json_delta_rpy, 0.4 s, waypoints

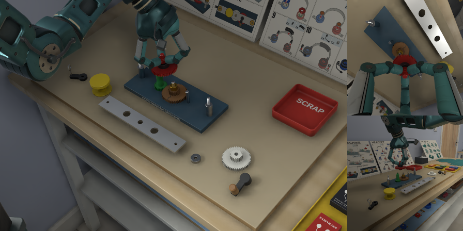R 440 -236 122, 0 -1 -100, 24 97 -1, 11, tips 0 -15 135, 12 7 136, -11 7 136. Base. Camera -441 -454 894, 67 16 -72, 13 -99 -9

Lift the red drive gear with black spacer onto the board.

{"arm": {"position": {"x": 67.7, "y": 106.0, "z": -4.0}, "rotation": {"roll": 0.3, "pitch": 0.1, "yaw": 0.0}, "grip": 0.00, "thumb": {"thumb_x": 0.0, "thumb_y": 4.8, "thumb_z": -3.0}, "index": {"index_x": -7.5, "index_y": -4.7, "index_z": -5.6}, "middle": {"middle_x": 7.0, "middle_y": -4.0, "middle_z": -4.9}}}
